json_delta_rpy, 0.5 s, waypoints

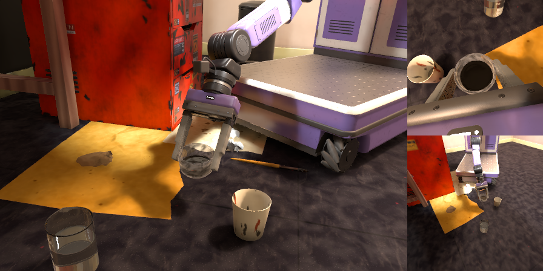R 712 107 106, 55 27 -79, 47 -88 4, 74. Camera 1080 572 422, -59 -70 -40, -78 63 3

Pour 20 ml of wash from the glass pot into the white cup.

{"arm": {"position": {"x": -53.5, "y": 86.8, "z": 18.8}, "rotation": {"roll": -2.8, "pitch": 8.7, "yaw": 12.5}, "grip": 0.59}}
